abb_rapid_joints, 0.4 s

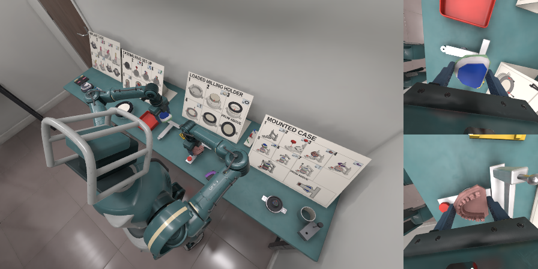R joints 93 2 -101 95 -89 79 -8, 367 75 48, 1 0 -100, 98 19 1, 71. L joints 110 78 -105 123 96 -91 -34, 360 332 133, 1 0 -100, 98 19 1, 71. Torso joints 381. Base. Camera 122 -375 947, 31 46 -83, 72 -69 -11
T_ROB_R: MoveAbsJ [92.6,1.7,-101.5,95.1,-88.9,78.6,-8.0], vmax, fine, tool0;
T_ROB_R: g_MoveTo 70.6;
T_ROB_L: MoveAbsJ [109.9,78.1,-104.7,123.0,95.6,-91.3,-34.3], vmax, fine, tool0;
T_ROB_L: g_MoveTo 70.6;
Set_torso [380.6];
Set_base [0.0,0.0,0.0];

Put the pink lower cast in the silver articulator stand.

T_ROB_R: MoveAbsJ [91.9,1.5,-102.1,94.6,-89.6,78.0,-7.7], vmax, fine, tool0;
T_ROB_R: g_MoveTo 56.6;
T_ROB_L: MoveAbsJ [109.9,78.1,-104.6,122.9,95.7,-91.4,-34.4], vmax, fine, tool0;
T_ROB_L: g_MoveTo 57.0;
